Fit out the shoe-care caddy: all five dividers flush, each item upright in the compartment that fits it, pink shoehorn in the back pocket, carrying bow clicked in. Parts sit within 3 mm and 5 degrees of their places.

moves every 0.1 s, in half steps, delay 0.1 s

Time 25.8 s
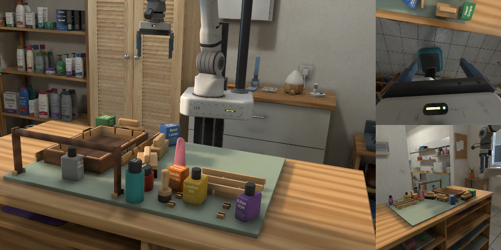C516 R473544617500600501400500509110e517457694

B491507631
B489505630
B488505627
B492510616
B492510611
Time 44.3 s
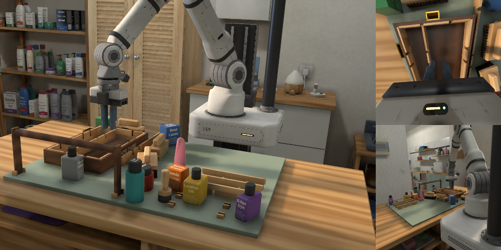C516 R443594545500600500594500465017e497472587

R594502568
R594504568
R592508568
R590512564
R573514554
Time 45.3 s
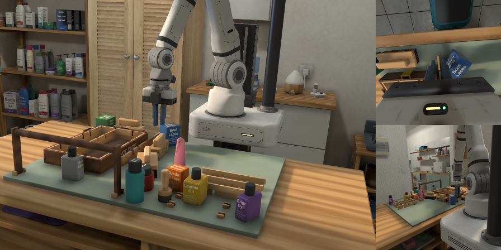C516 R479598571500600500594500467014e516459602

hold
hold
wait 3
R500522502
R500542502
R500550502
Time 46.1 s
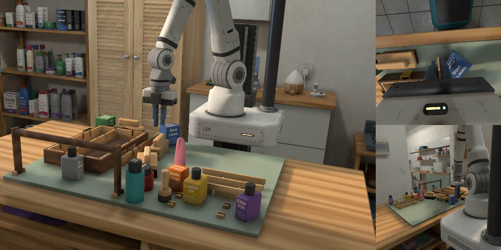C516 R479599571500600500594500467014e515460601

R500538500
R500524502
R500512500
R500504500
hold
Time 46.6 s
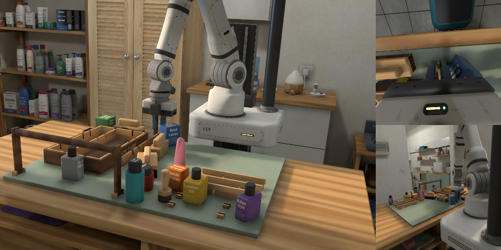C516 R479608571501600500594499467014e508464595

R500498500500500500486
R500500500
hold
hold
hold
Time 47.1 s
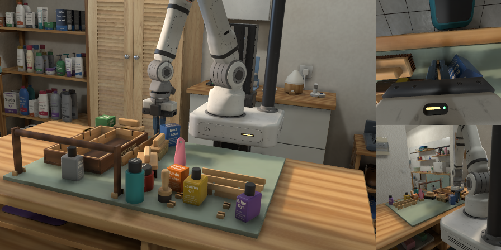C516 R479608571501600500594499467005e508464595

hold
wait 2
R500484500
R500466500
R500442500
R502422500
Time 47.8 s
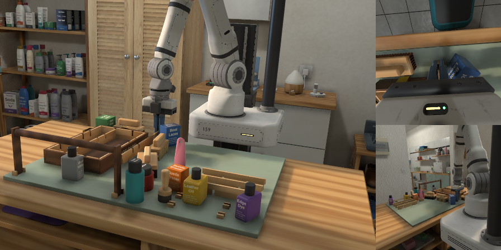C516 R479605571501600500594499467004e510462597

R506400495500494500500
R513388487500484500500
R526398474500466500500
R539420462500450500500
R546450456502442498500
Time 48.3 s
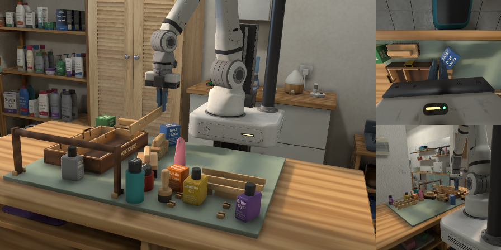C516 R482581569500600500598500478004e530455612

R548474454500440498500
R548494454500440498500
R548506456498440500500
R548518456500440500500
R548528456500440498500
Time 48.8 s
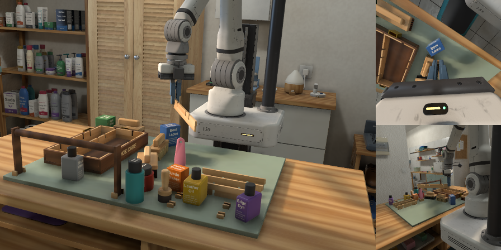C516 R494575558500600501596500529004e535455614

R550544455500440498500
R548560458498442498500
R547584462498446498500
R539600468498454498500
R526592480500470500500
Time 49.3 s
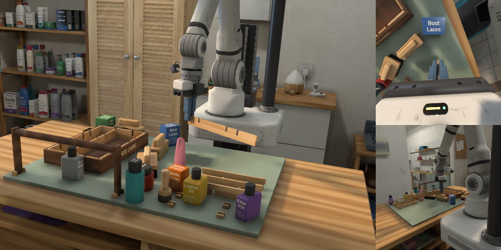C516 R506587547500600501569499572004e531457601

R513570491500486500500
R504544498
R500526500498498498500
R500512500
hold
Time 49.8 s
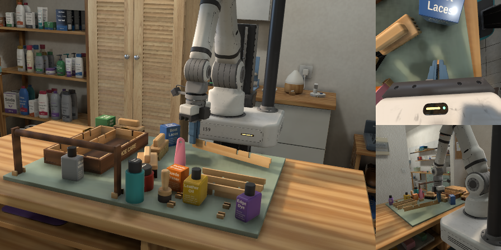C516 R509603544501600501558499582004e526462585

hold
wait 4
R500502500
R500504500
R500508500
R500510500
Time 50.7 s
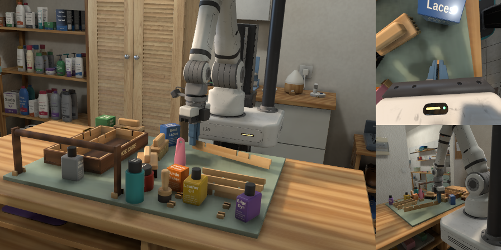C516 R509604545501600500558499582004e525463585

R502512502
R502512502
R500512500
R500512500
R500510500
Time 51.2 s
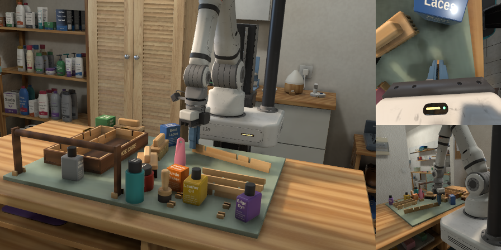C516 R509608545501600500558499582004e524464582

R500508500
R500500500
hold
hold
hold
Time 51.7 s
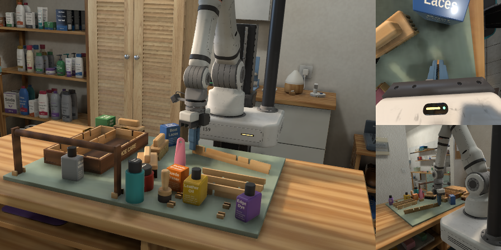C516 R509608545501600500558499582004e524465581

hold
hold
R500500500500500500514
hold
hold
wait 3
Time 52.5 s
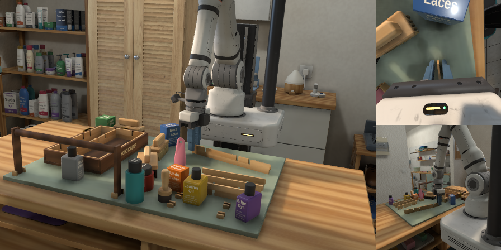C516 R509608545501600500558499582018e524465581

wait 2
R502476500
R509452493
R542446470
R578460447
R600478429
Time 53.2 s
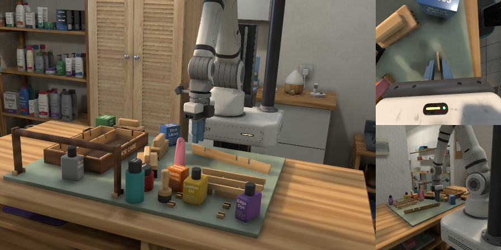C516 R515600541501600500558500582018e528462586

R600490427500500500507
R583502442
R561510458
R534512475
R517512488
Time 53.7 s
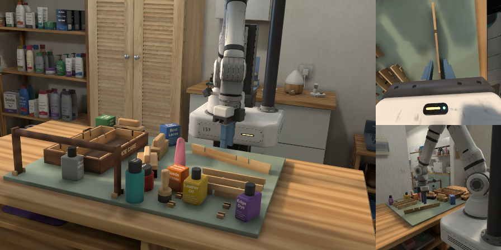C516 R535599527500600501558500582025e538463580

R506508495
hold
hold
hold
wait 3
R500518500
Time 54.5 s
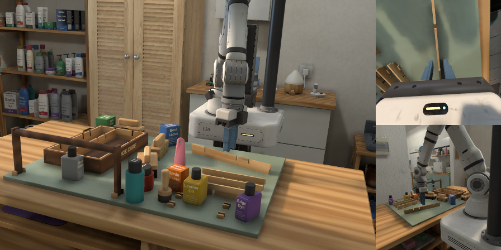C516 R536601526500600500558500582025e538465578

R500534500
R500538500
R500528500
R500516502
R500508502
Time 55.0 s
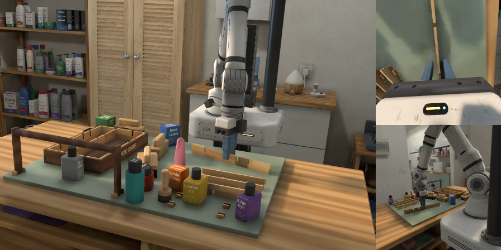C516 R536608526500600500558500582025e538467572

R500504500
hold
hold
R500498500500502500475
hold
hold
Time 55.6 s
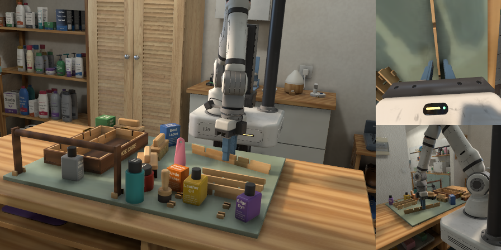C516 R536608526500600500558500581025e538468571

hold
hold
hold
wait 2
R500486500
R498466500
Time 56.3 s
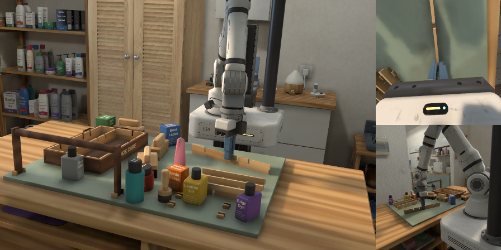C516 R536608526500600500558500581004e538468571

R490442501500494500500
R476428502500486500500
R446426503500468500500
R418434503500452500500
R400450503502442502500
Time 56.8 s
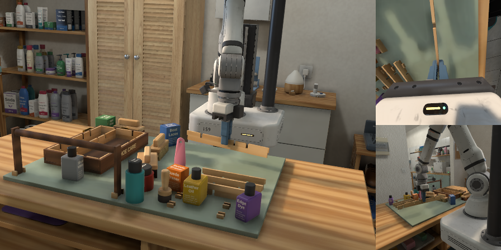C516 R531595526501600500549500587004e537462583

R396466505502440502500
R396476505500440502500
R394482505500440500500
R394488503500438502500
R394494503502438502500
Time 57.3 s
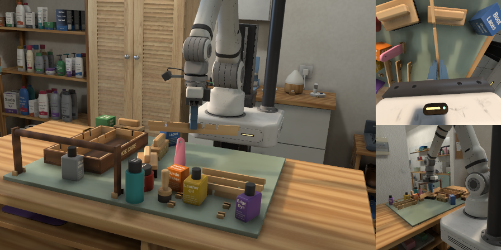C516 R505585527501600500500500600004e528461589

R396498505500440502500
R396500505500440500500
R396504505500440502500
R394506503500438502500
R396510505500438502500
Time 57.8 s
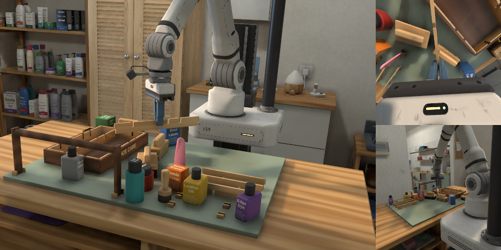C516 R479585528501600500449500586004e517464586

R396514505500440500500
R396520505500440502500
R400526503500442502500
R420532503500452502500
R444534503500468500500
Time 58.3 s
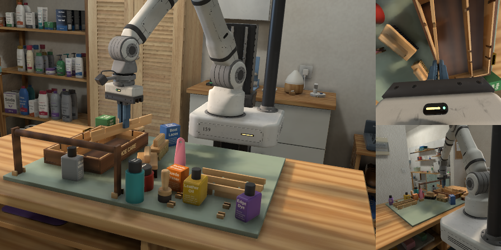C516 R453589529501600501413500549004e502471581

R472528502500484502500
R490520501500494502500
R500510500
hold
hold
